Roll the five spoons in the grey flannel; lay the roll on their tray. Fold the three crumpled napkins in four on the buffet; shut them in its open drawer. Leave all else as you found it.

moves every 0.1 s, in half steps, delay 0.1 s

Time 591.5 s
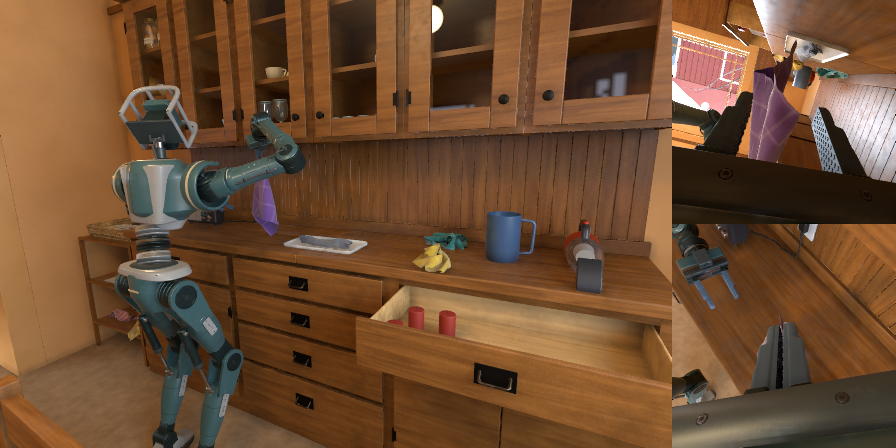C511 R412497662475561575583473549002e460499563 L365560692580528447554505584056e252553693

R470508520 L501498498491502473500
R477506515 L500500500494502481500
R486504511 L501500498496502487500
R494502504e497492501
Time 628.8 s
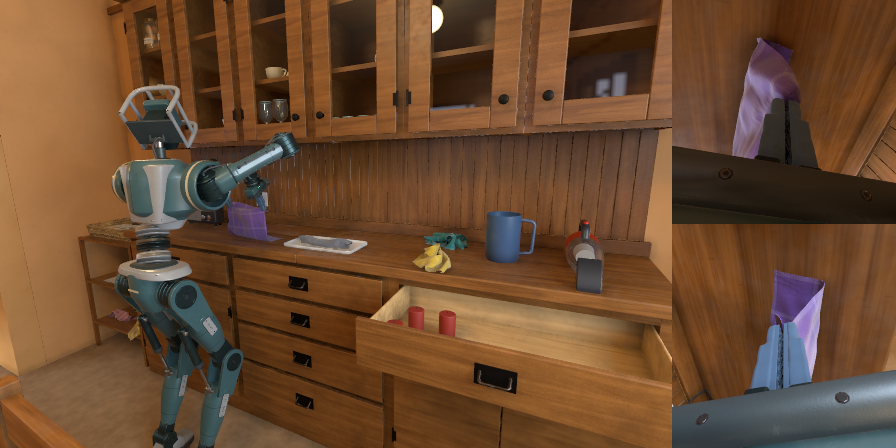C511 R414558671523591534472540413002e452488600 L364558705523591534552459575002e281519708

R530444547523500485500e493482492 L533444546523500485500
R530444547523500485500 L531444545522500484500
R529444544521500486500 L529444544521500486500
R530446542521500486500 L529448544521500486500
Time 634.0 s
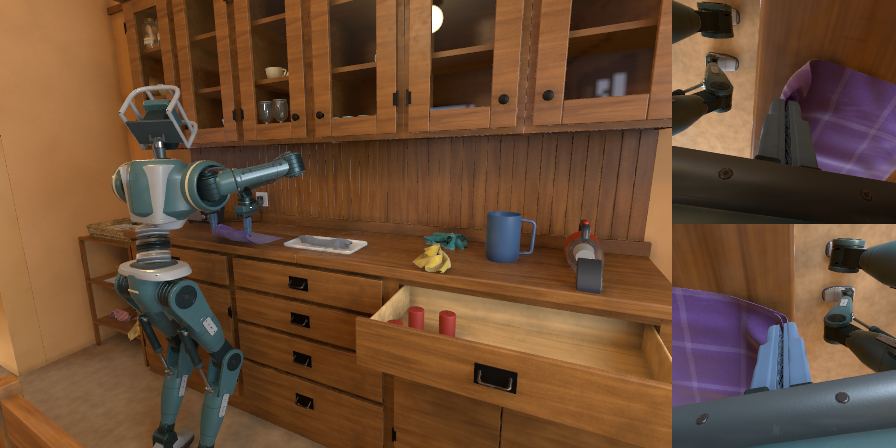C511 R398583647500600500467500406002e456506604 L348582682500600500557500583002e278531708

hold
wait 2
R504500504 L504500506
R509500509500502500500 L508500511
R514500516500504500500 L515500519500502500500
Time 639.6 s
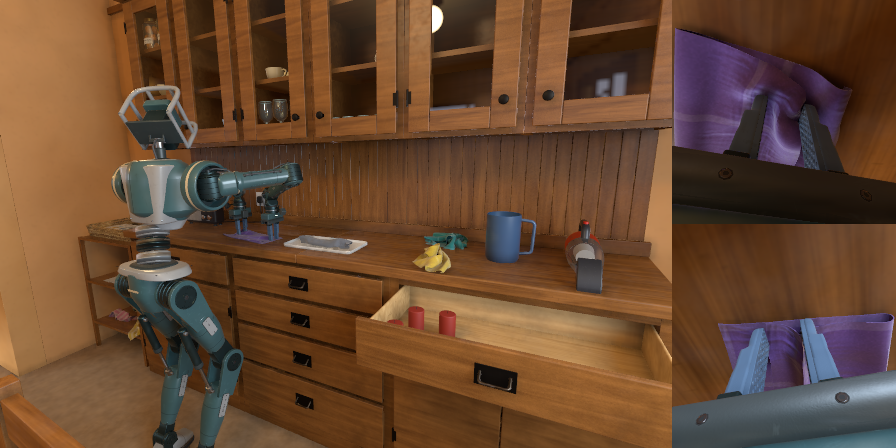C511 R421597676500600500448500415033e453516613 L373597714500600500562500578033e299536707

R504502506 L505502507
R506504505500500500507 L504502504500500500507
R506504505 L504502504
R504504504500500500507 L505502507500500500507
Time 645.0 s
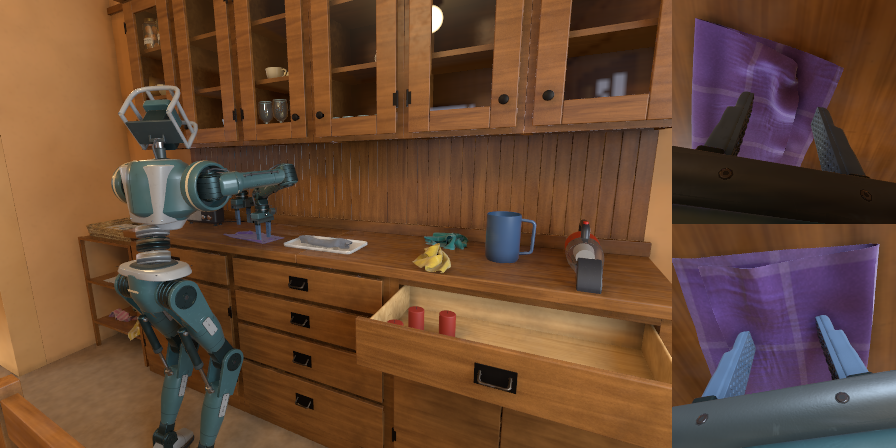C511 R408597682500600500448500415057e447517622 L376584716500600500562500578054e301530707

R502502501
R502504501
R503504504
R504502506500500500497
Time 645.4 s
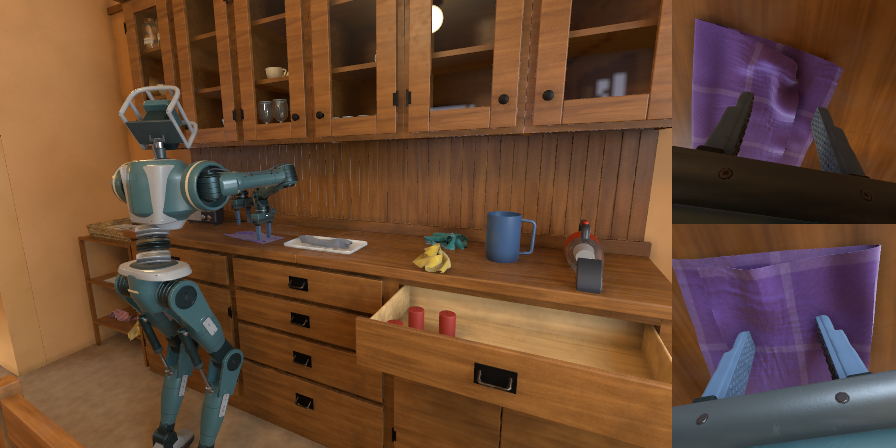C511 R409597682500600500448500415057e447517622 L376584716500600500562500578054e301530707

R505504507500500500508
R505504507500500500490
R508502506
R507502508500500500504
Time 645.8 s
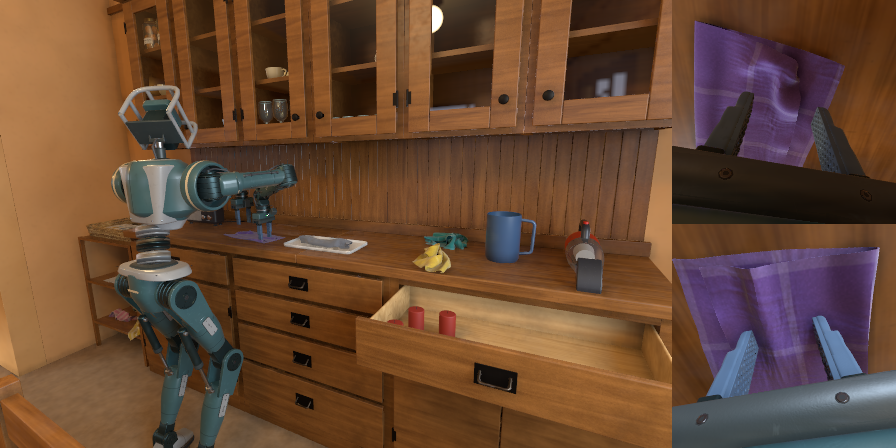C511 R410597684500600500448500415047e447518623 L376584716500600500562500578054e301530707

R507504508
R506502505
R504502504
R504504504
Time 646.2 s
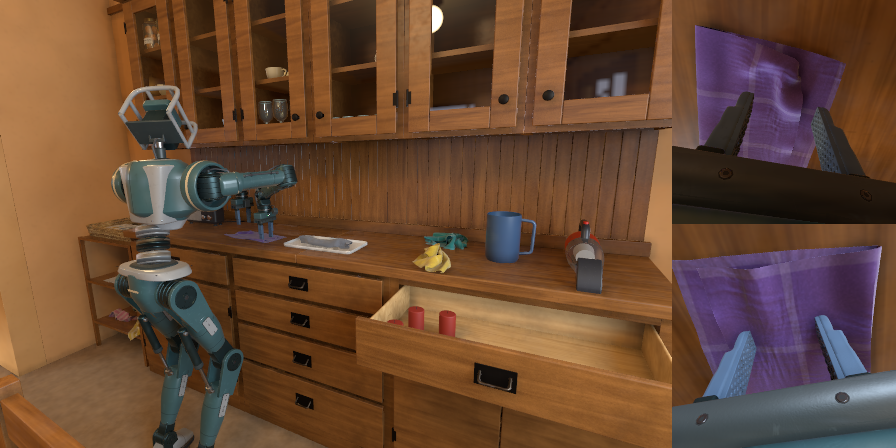C511 R411597685500600500448500415055e446518623 L376584716500600500562500578054e301530707

hold
hold
hold
R502498501500498500500 L502500501500504500500
R504492502500496500500 L504498502500508500500
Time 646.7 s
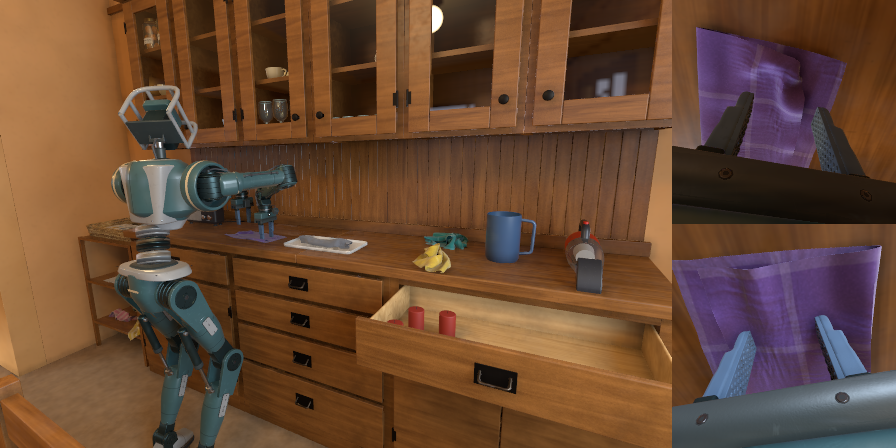C511 R411597685500600500448500415055e446518623 L376584716500600500562500578054e301530707

R505480503500492500500 L506496505500514500500
R508472502498486499500 L508496506500520500500
R509476504500480500500 L510498507500526500500
R511484505500476500500 L509500509500530500500
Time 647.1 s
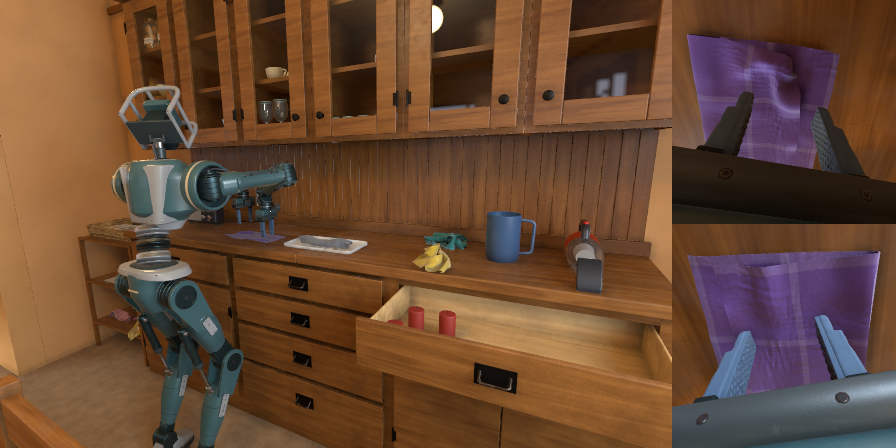C511 R413593686500600500455500411055e447517623 L377583717500600500571500570054e303530707

R513490506500472500500 L509502509500532500500
R514494507500468500500 L507502508500534500500
R514496507500466500500 L507502508500534500500e505494498
R514496507500466500500 L508502511500534500500e510492498
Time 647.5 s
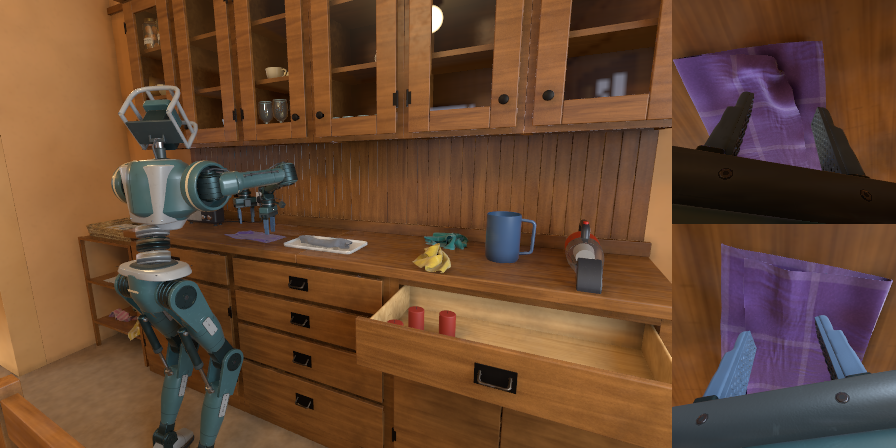C511 R416591687500600500476500403055e447516622 L379583719500600500587500550054e305530706

R514494507500468500500 L509502509500534500500e508496497
R514496507500468500500 L507504508500534500500e510496498
R513496506500466500500 L506504510500536500500e510496498
R513496506500466500500 L508502511501534498500e510500498
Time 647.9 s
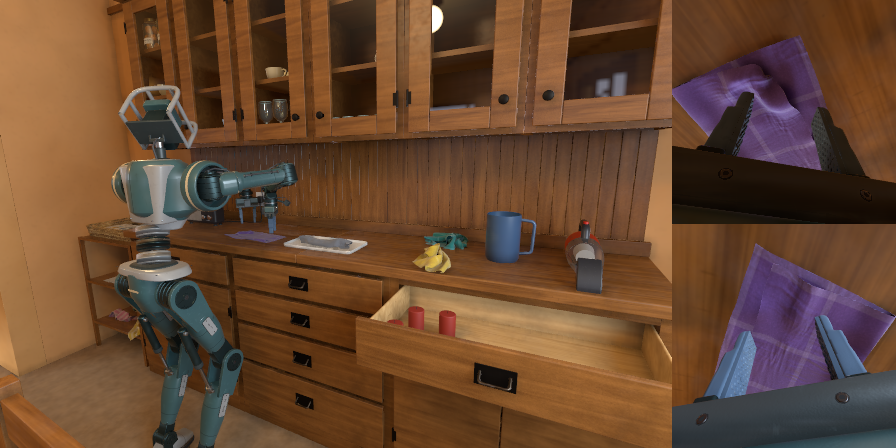C511 R419590689500600500501500400055e447516622 L381584721500600500597500526054e307529706

R514494507500468500500 L509502509501534498500
R514494507500468500500 L509502509500534500500
R514496507500468500500 L509502509502536501500
R514496507500466500500 L508502511502536501500
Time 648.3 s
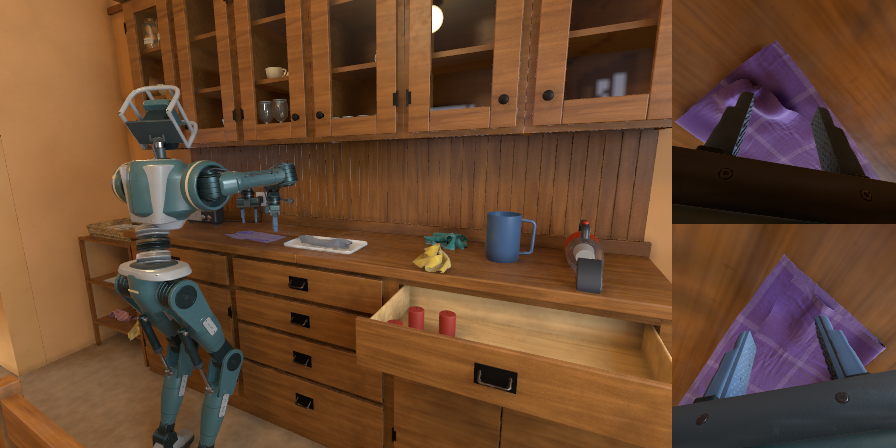C511 R422589690500600500526500403055e447516622 L383584723500600499600500500054e309529705

R514494507500466500500 L506502510500534500500
R514494507500468500500 L507502508500534500500
R513496506500468500500 L509502509501534498500
R514496507500466500500 L509504509501534498500
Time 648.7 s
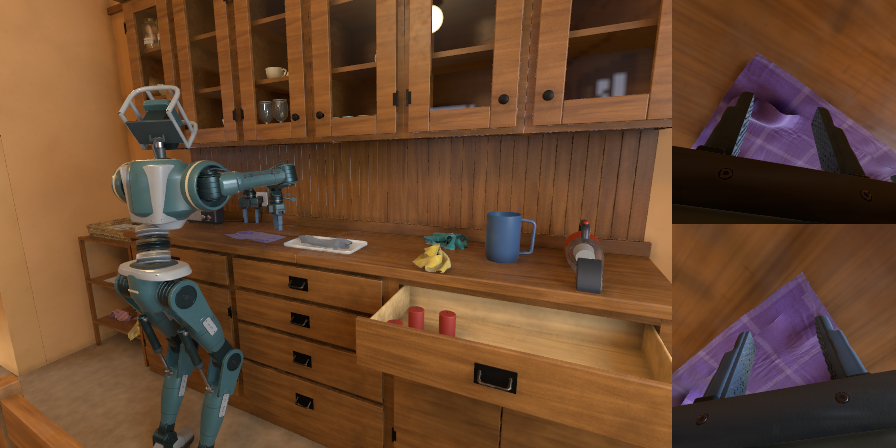C511 R425588692500600499549499413055e447517622 L384585725500600500597500474054e312529704

R514496507500466500500 L506504510500534500500
R514496507500468500500 L507502508500534500500
R513496506500470500500 L507502508500532500500
R511496505500474500500 L507502508500530500500
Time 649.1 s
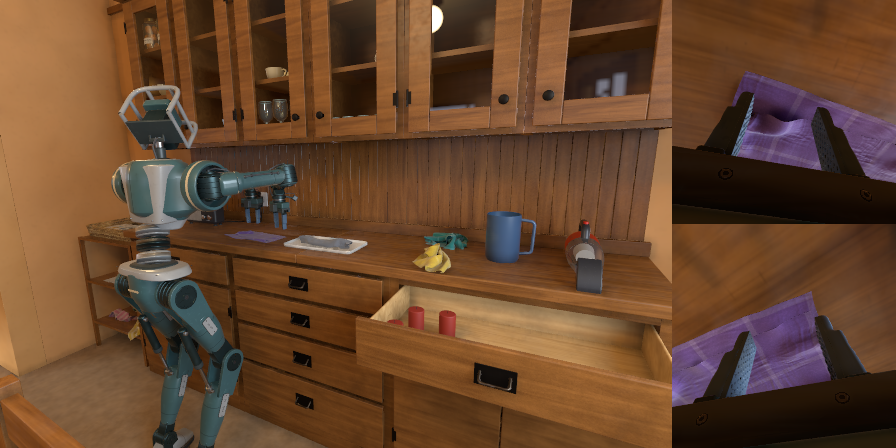C511 R428587693500600499569499427055e447517622 L386585727500600500587500450054e314529704

R509496504502480501500 L505502507500522500500
R505498503502486501500 L503500504500514500500
L502500501
hold
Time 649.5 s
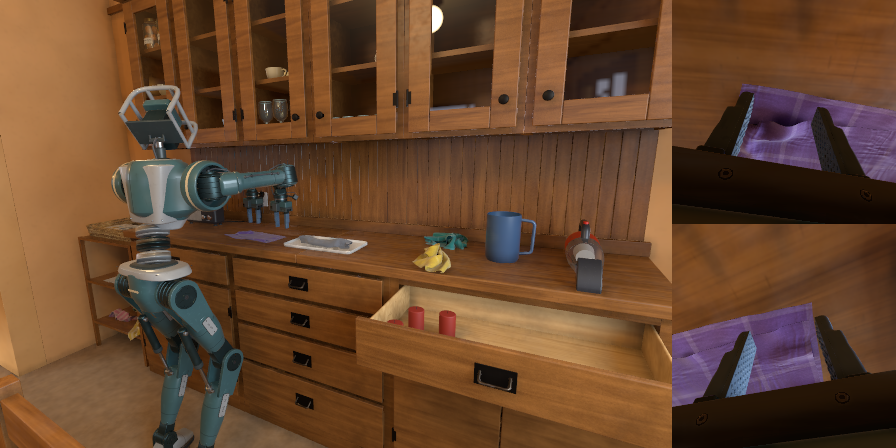C511 R429586694500600500578500438055e447517622 L387586728500600500578500438054e316529703

hold
hold
R502504501 L497504501
R501508503 L494510504500498500500
R500518504 L489520504500494500500
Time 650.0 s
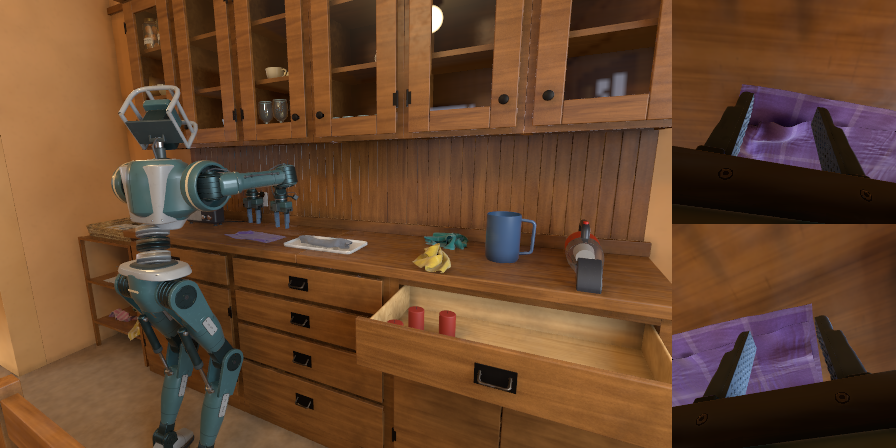C511 R430587694500600500578500437055e447518622 L387586728500600500579500438054e316529703

R502524505 L485526504502492501500e488504505
R503526504501502498500 L485528504502492501500
R503524504 L488526505500494500500
R501524503 L492526503
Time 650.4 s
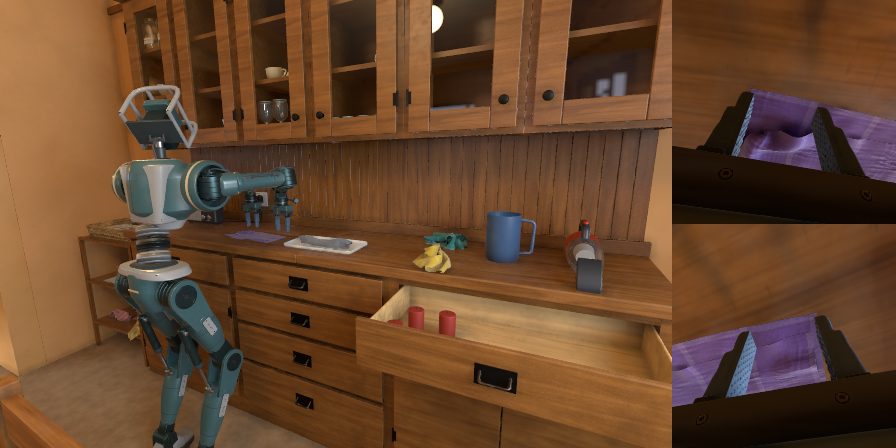C511 R430592695500600500578500437055e446520623 L384592729500600500582501443054e314530704

R502522501 L497522501500498500500
R500516500 L500516500
R500512500 L501512498
L500508500
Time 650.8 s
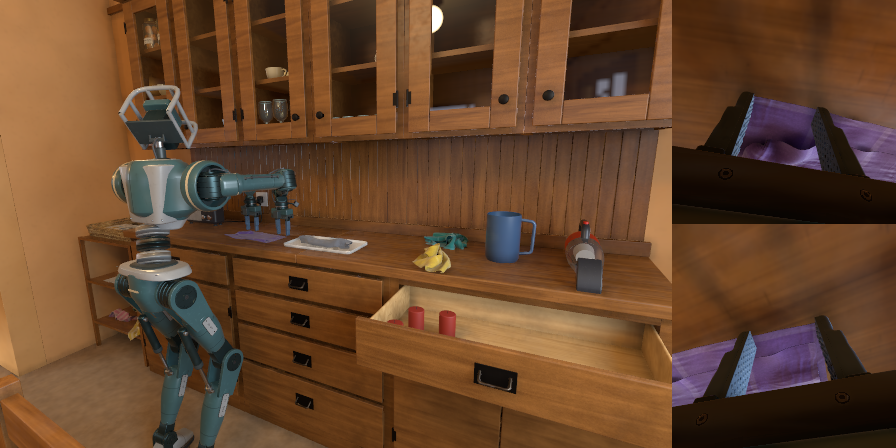C511 R430596695500600500577500437055e446522624 L383596729500600500583500444054e313533703

R500502500
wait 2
R500502500
R500504500 L500502500
R500506500 L500504500
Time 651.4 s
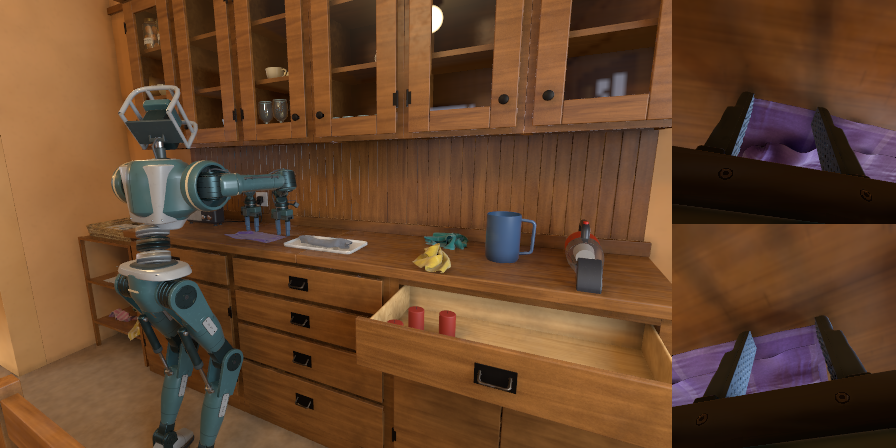C511 R430596695500600500577500437055e446523624 L383597729500600500582500443054e313534703

R500506500 L500506500
R500506500 L500506500
R500506500 L500506500
R499510502500500500494 L502508501500500500494
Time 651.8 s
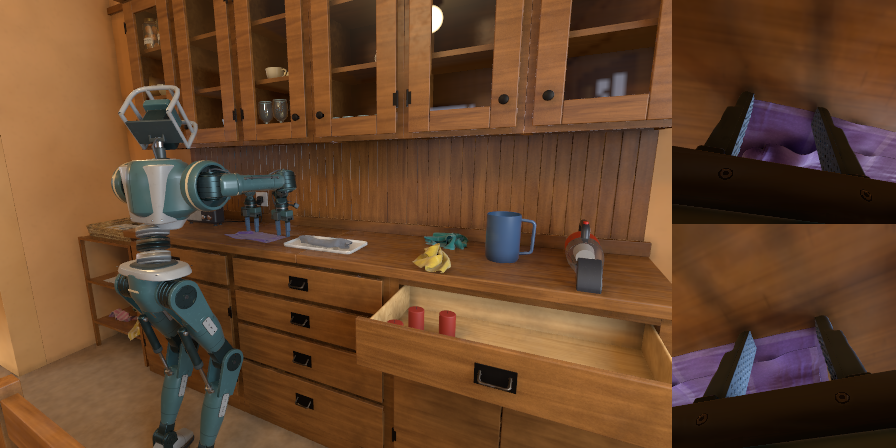C511 R430597695500600500577500437055e445523624 L383597729500600500583500443054e313534703

R496510503 L503508499
R496508503498500499494 L506508496
R496508503 L504508496500500500494
R498508504499500502494 L504506496
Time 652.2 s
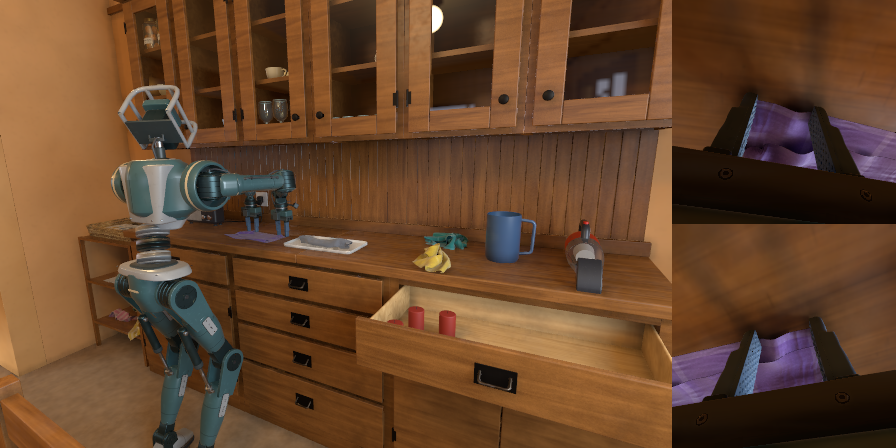C511 R429597696501600500578500437044e445523625 L384597729500600501583500444048e314534703

R496508503 L504506497500500500494
R496508503498500499494 L506508496
R496508504 L505508498499500502494
R496508504500500500494 L506506496
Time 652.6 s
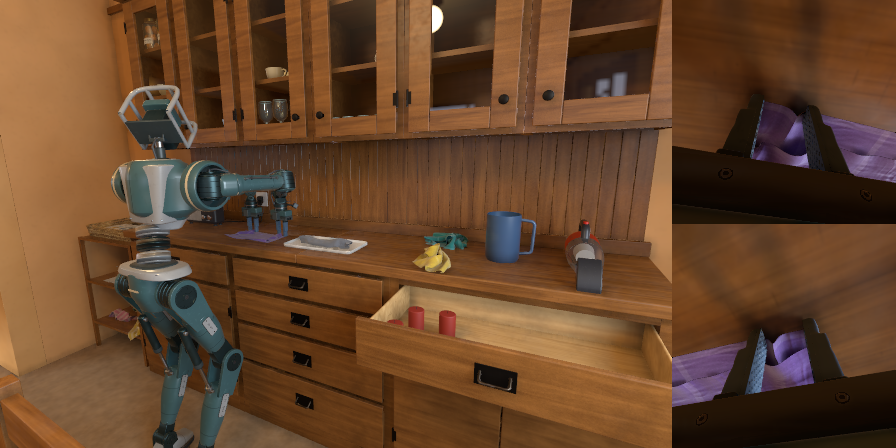C511 R428597697500600500578500437033e444524626 L385597728500600501583500444037e314534703

R496508504 L504506497500500500494
R496508503500500500494 L504506496
R496508503 L504508497500500500494
R496508503498500499494 L506508496
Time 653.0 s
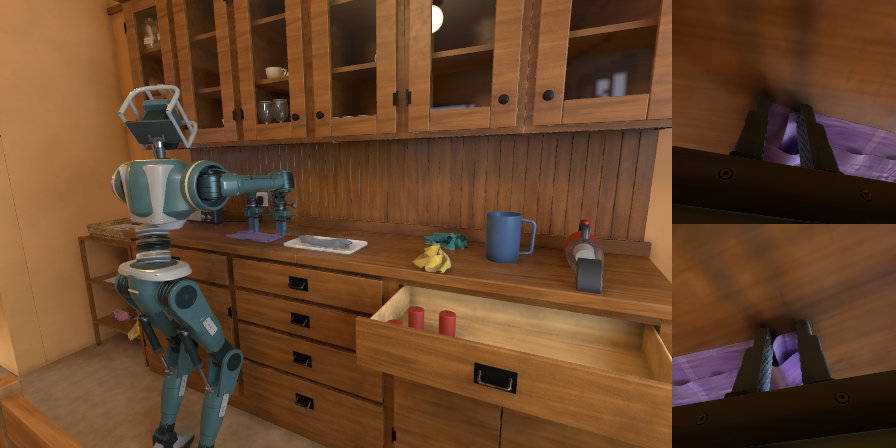C511 R427597698500600500578500437021e443524627 L386597727500600501583500444025e315534702

R496508503 L504506497499500502494
R496508504500500500494 L506506496
R493508505 L507508495500500500495
R496508504500500500497 L507508495
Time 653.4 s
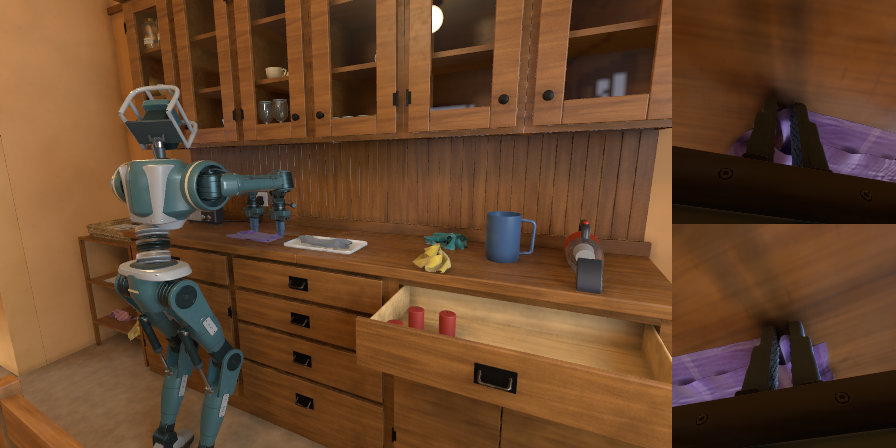C511 R426597698500600500578500437010e442524628 L387597727500600500583501444014e317534702

L504506497500502500497
R500508500498500499497
R500508500 L500508500500500500497
hold
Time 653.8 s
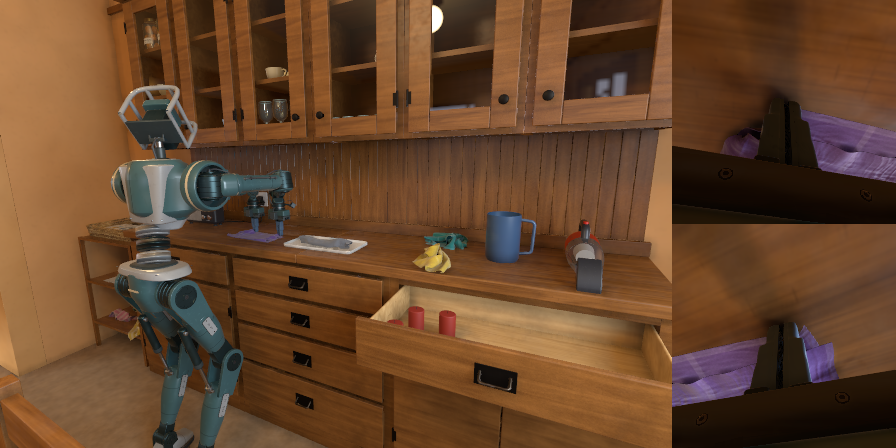C511 R426597699501600500578500437002e442524628 L388597726500600501582500443002e317534702

hold
L499508502499500502504
R501506498500500500500 L499504502500500500500
R503500499503498499500 L500500500503500499500
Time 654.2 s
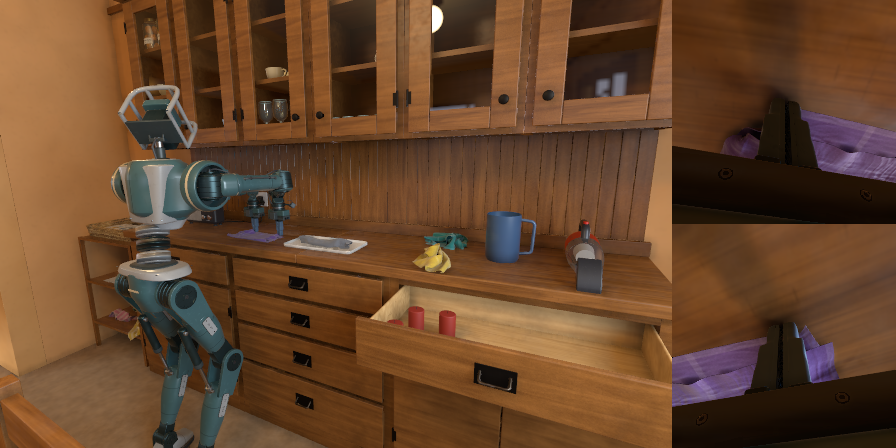C511 R425597699501600500578499437002e442524628 L388597726500600501582500443002e317534701

R502488501506496496500 L500488500506500496500
R502474501511494492500 L500474500511500492500
R502462501514492489500 L497462501514500489500
R502456501517492488500 L498456499515500488500
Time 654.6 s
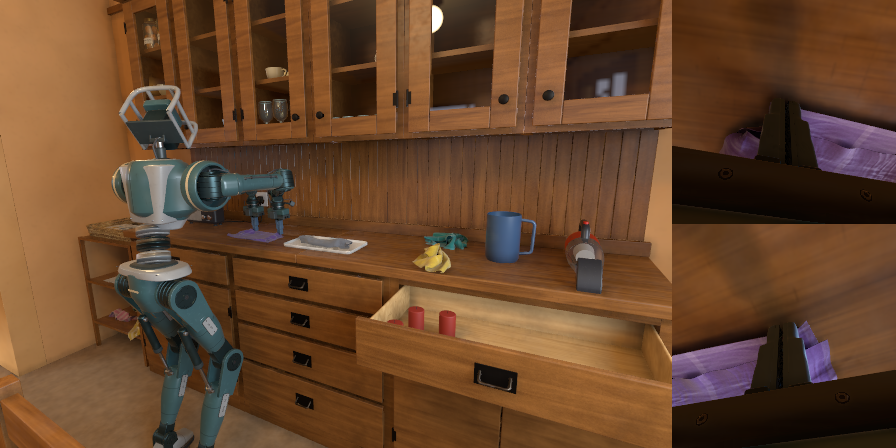C511 R426595699504600505579500439002e444522627 L388595726503600505582500443002e314533703

R503452504521492486500 L499452502518498487500
R503452504523496485500 L500450504523498485500
R503452504524500483500 L502452505526500484500
R504450502525500481500 L503452504526500484500
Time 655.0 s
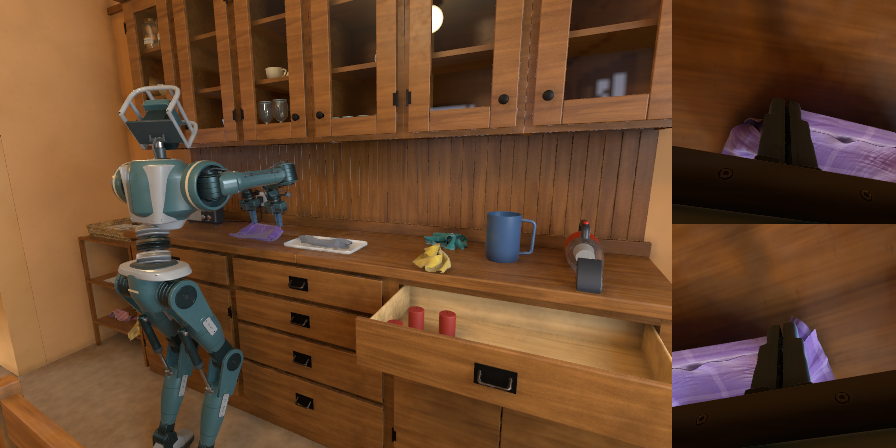C511 R426585700513597520582501443002e448515621 L388584726514597520583500444002e306529706

R505450503525500481500 L503450504524500483500
R504450502524500483500 L503450504524500483500
R503450504524500483500 L500450504526500484500e470478505
R503452504526500484500e503472486 L500450504526500484500e476478504
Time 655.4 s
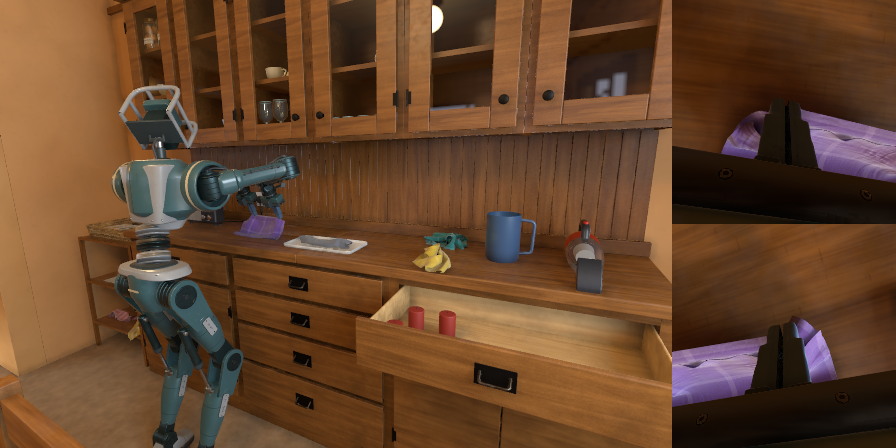C511 R427574701526589538582500443002e450509617 L389573727526589537583500444002e299525708

R505450503527500482500e504472484 L503450504527500482500e479482503
R504448502525500481500 L502448505527500482500
R504448504525502481500 L504448506526500484500
R507446508524502483500 L504446509524498483500
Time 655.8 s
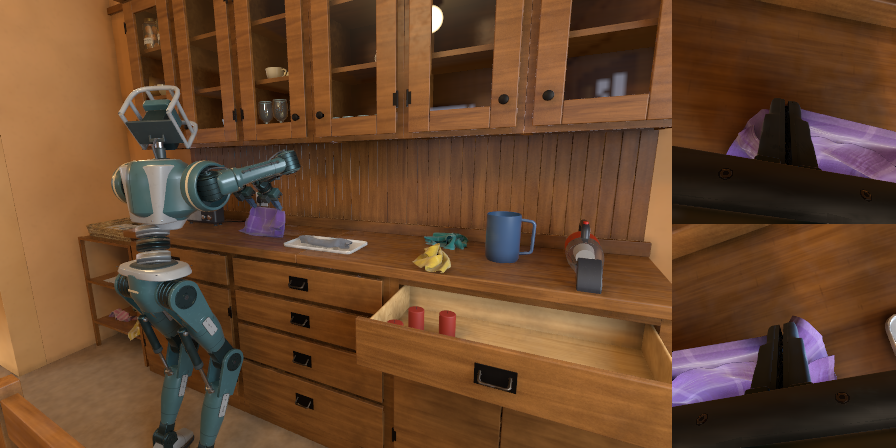C511 R427563701536576554583501444002e451504613 L389562728537576554582500443002e294521708

R508444511524500483500 L505446512524498483500
R508444511525500481500 L507444513526500484500
R509444509527500482500 L505444512527500482500
R509444509527500482500e498486495 L505446512527500482500
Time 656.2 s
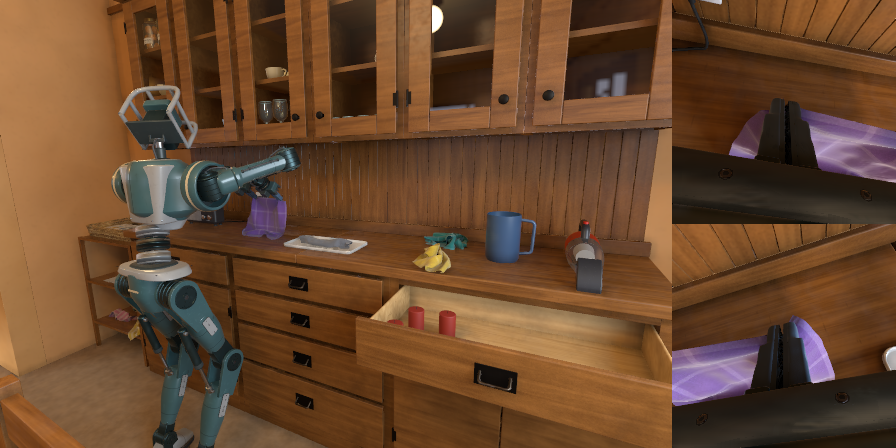C511 R428550704546559567582500443002e451501611 L391550730546559567583500444002e292519709

R509444509524502483500e497484496 L505444512526500484500
R509446509524502483500e496488498 L505444512524498483500
R508444511524500483500e496488498 L507444513524498483500
R510444512522500482500 L508444515523498485500
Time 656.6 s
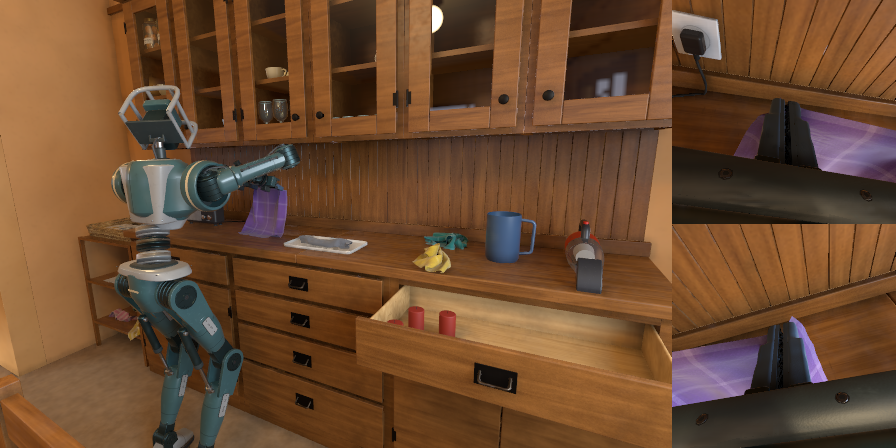C511 R430538706552539576582501443002e451498610 L392538732553539576582499443002e291518709

R512448513522502484500 L508448515522500487500
R510456512518502487500 L506456514520500488500
R506466510513500491500 L503466513515498492500
R506476505510500494500 L503478508510498494500
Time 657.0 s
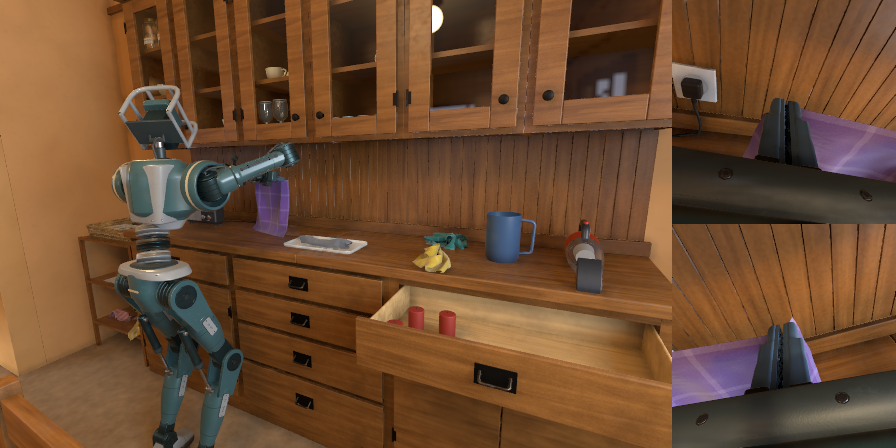C511 R432527708556520581582500443002e450497610 L394527734556520580582500443002e290517709

R505486503 L502488505
R504496502501502498500
hold
hold
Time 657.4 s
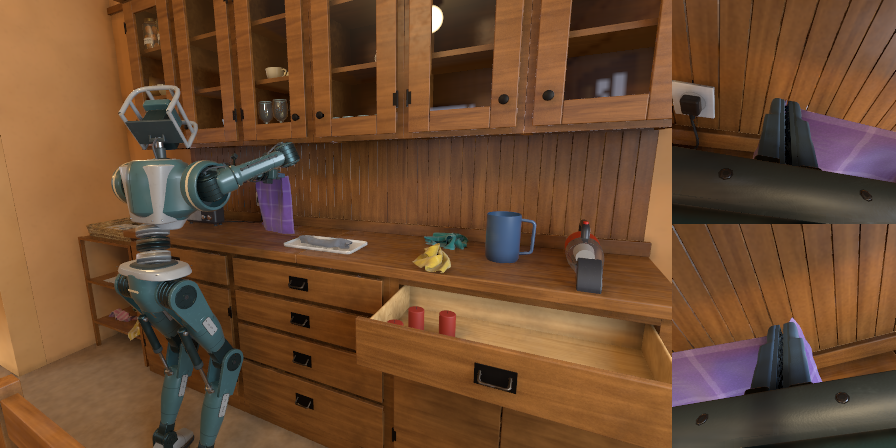C511 R432523709556514582582501443002e450496610 L395523735556515581582500443002e291516709

hold
hold
hold
hold
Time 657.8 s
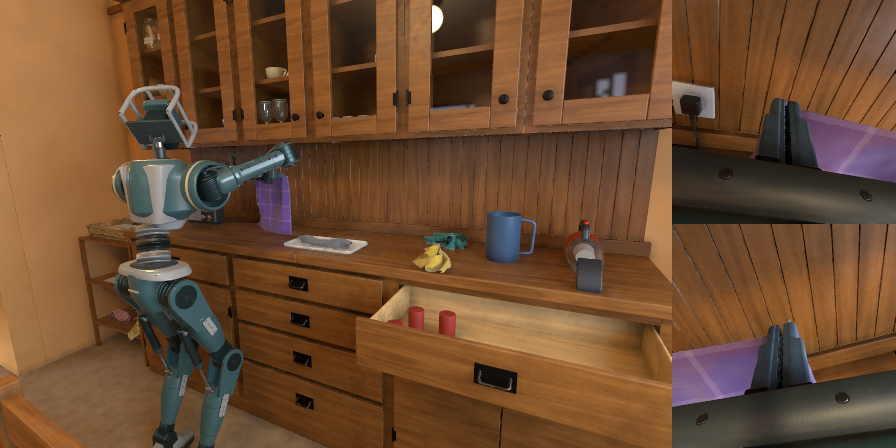C511 R432523709556514582582500443002e450497610 L395523735556515581582500443002e291516709

hold
hold
hold
hold
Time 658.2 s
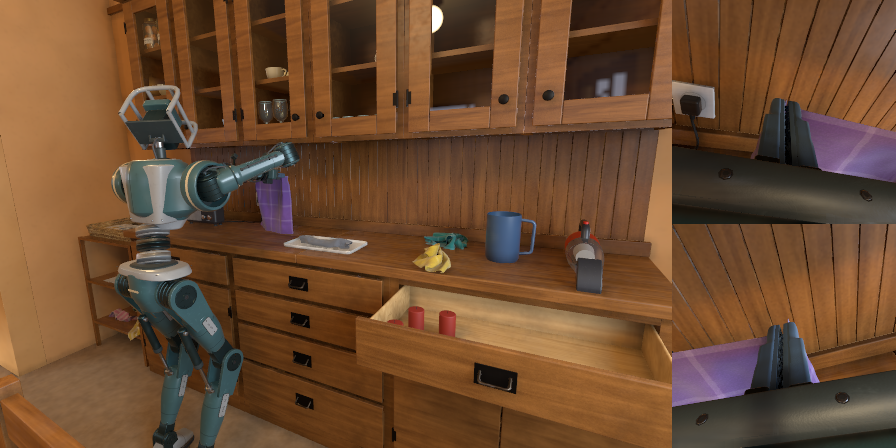C511 R432523709556514582582500443002e450497610 L395523735556515581582500443002e291516708

hold
hold
hold
hold
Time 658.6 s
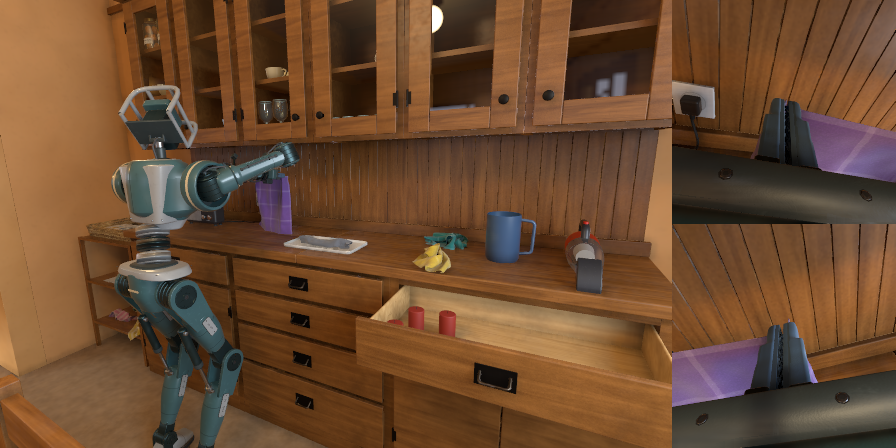C511 R432523709556514582582500443002e450497610 L395523735556515581582500443002e291516709

hold
hold
hold
hold
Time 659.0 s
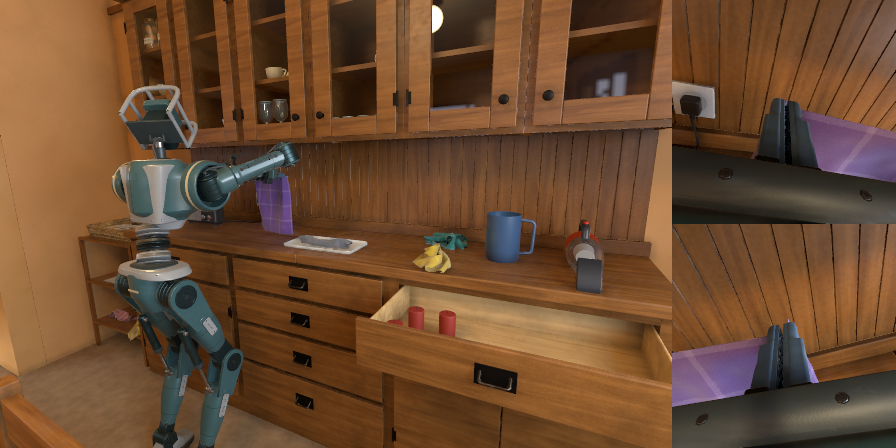C511 R432523709556514582582500443002e450497610 L395523735556515581582500443002e291516709

hold
hold
hold
R498506495497500501500 L495506497
R496510489494500504500 L493510492496498504500
